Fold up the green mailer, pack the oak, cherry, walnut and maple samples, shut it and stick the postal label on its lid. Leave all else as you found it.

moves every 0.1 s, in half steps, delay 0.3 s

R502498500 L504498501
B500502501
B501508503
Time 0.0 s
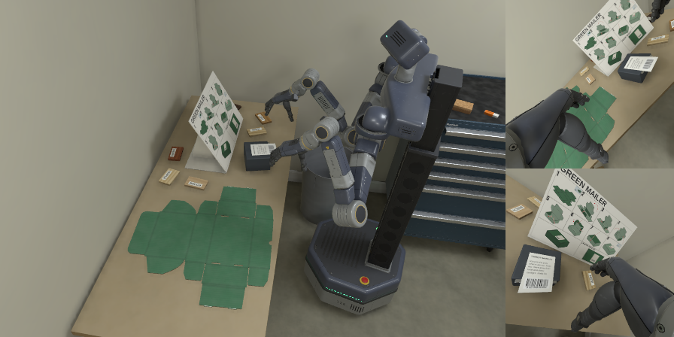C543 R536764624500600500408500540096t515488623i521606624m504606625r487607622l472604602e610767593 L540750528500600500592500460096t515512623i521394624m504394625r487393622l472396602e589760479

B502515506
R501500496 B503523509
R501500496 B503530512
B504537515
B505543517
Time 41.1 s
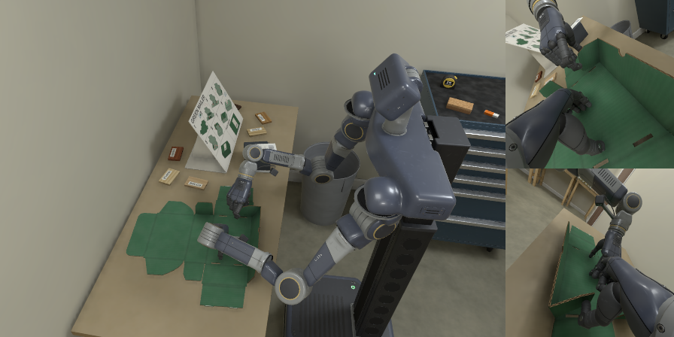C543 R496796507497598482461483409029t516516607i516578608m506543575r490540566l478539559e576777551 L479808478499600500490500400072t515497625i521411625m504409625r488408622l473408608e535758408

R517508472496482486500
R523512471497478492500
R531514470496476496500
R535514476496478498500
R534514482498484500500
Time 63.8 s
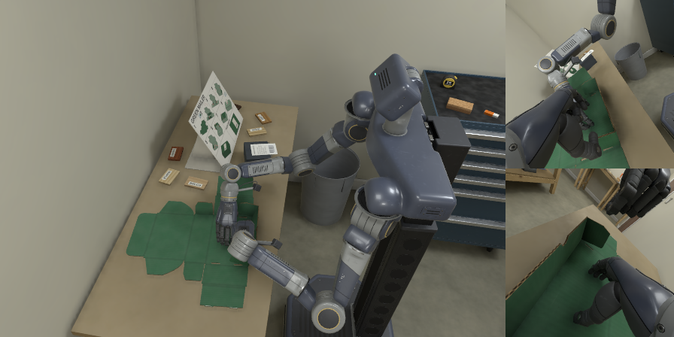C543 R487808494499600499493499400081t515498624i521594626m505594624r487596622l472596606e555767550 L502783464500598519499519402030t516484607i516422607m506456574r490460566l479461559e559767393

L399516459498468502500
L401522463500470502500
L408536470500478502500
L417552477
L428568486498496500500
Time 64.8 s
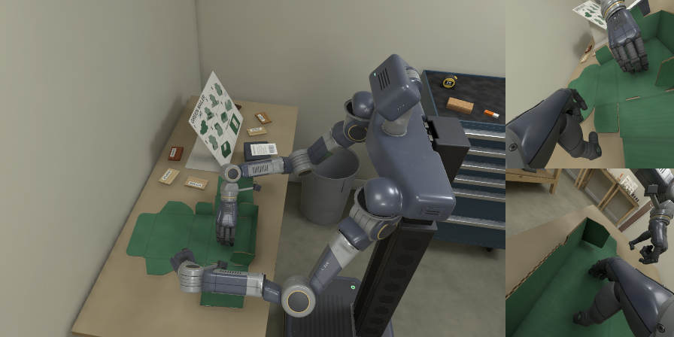C543 R487808494499600499493499400081t515498624i521594626m505594624r487596622l472596606e555768550 L452800446494598518536519408030t516484607i516422607m506456574r490460566l479461559e537755398

hold
hold
L500502502
hold
hold
L500502500
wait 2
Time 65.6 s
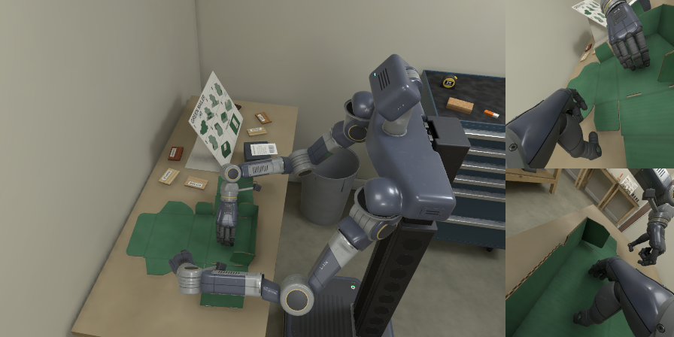C543 R487808494499600499493499400081t515498624i521594626m505594624r487596622l472596606e555768550 L452801446493598518535519408030t516484607i516422607m506456574r490460566l479461559e536755399

L499520506e498498502
L499540512
L500548514
L502546516
L502528514
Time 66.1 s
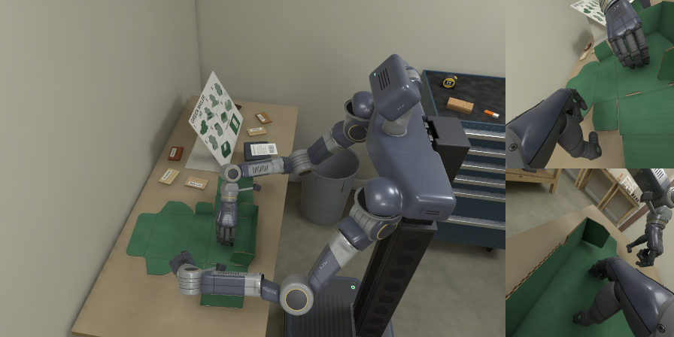C543 R487808494499600499493499400081t515498624i521594626m505594624r487596622l472596606e555768550 L452804447493598517535519408030t516484607i516422607m506456574r490460566l479461559e536755399

L501508512
L501504512
L501502512t501501500
L501498512
L501492510
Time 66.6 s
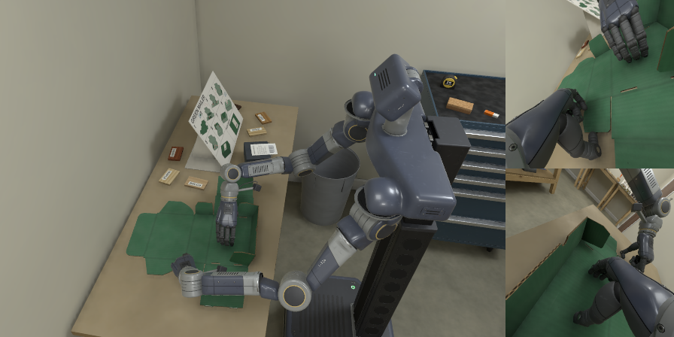C543 R487808494499600499493499400081t515498624i521594626m505594624r487596622l472596606e555768550 L452811450493598517535519408030t515483607i516422607m506456574r490460566l479461559e536756403

L501480510
L501470510t503498499
L502464514
L502464518
L502468522t503497498
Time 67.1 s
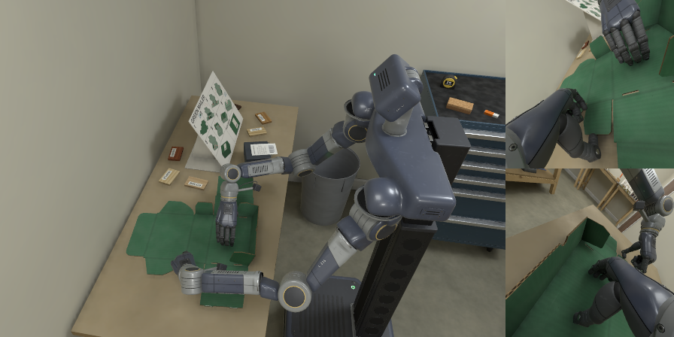C543 R487808493499600499493499400081t516498624i521594626m505593625r487596622l472596606e555768550 L452809451493598517535518408032t514486608i516422607m506456574r490460566l479461559e536756403

L502476520
L502494504t503497499
L502518484
L499546474e504502500
L499560478t500501500
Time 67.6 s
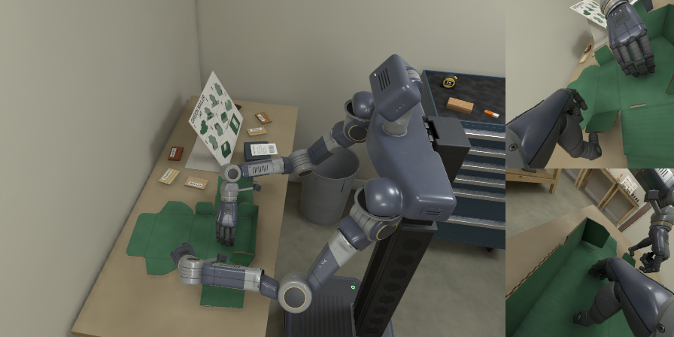C543 R487808493499600499493499400081t515498624i521594626m505593625r487596622l472596606e555768550 L452801453493598517535519408029t516483607i516422607m506456574r490460566l479461559e535755401

L501542506t499502500
L502514536t498502501
L502490536
L501478524
L501466522
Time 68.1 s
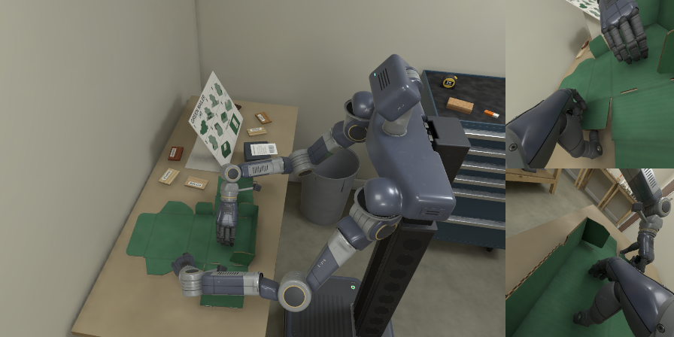C543 R487808494499600499493499400081t515498624i521594626m505594624r487596622l472596606e555768550 L452811452494598518535519408029t517483607i516422607m506456574r490460566l479461559e536757403

L502458532
L503458544
L504464552
L505476558t500499499e489492509
L505490562
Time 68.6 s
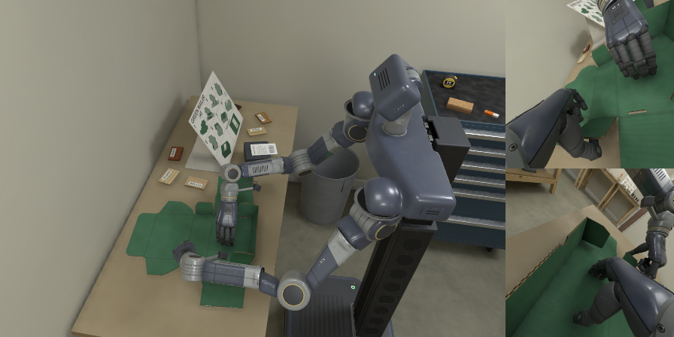C543 R487808494499600499493499400081t515498624i521594626m505594624r487596622l472596606e555768550 L452803460493598518536519408031t516484607i516422607m506456574r490460566l479461559e535756404

L505506562
L505518558
L503530548
L502538538
L501536526
